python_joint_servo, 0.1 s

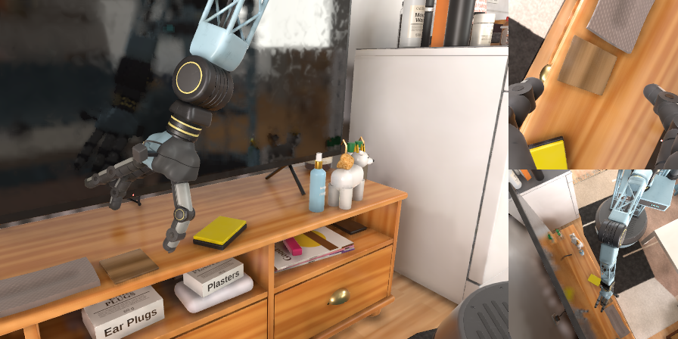R joints 11 73 15 86 13 -1 -5, 874 42 95, 41 18 -90, 88 -33 34, 125, tips 0 -74 176, 30 125 157, 0 75 179, -30 125 157. Torso joints 426. Camera 544 638 391, 18 -94 -29, -98 -19 0
arm.servo_j([0.196, 1.271, 0.262, 1.506, 0.221, -0.021, -0.083])
arm.gripper.move(0.125)
arm.move_thumb(0.000, -0.074, 0.176)
arm.move_index(0.030, 0.125, 0.157)
arm.move_middle(0.000, 0.075, 0.179)
arm.move_ring(-0.030, 0.125, 0.157)
torso.move(0.426)

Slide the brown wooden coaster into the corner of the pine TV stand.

arm.servo_j([0.310, 1.382, 0.391, 1.355, 0.302, 0.147, 0.001])
arm.gripper.move(0.123)
arm.move_index(0.030, 0.126, 0.156)
arm.move_middle(0.000, 0.073, 0.179)
arm.move_ring(-0.030, 0.126, 0.156)
